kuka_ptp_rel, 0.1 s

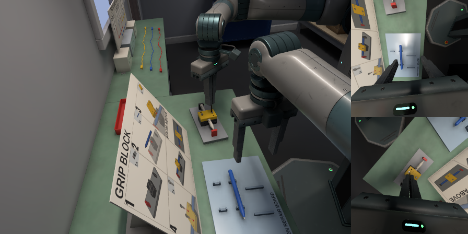R joints 93 3 -84 87 93 -96 120, 567 102 103, 0 0 -100, 58 81 0, 3. L joints 113 71 -97 131 -76 96 -6, 428 362 142, 0 0 -100, -91 -41 0, 82. Torso joints 603. Base. Camera 498 778 597, 22 -74 -64, -97 -21 -9

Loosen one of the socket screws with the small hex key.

R: GRIP(0.5)
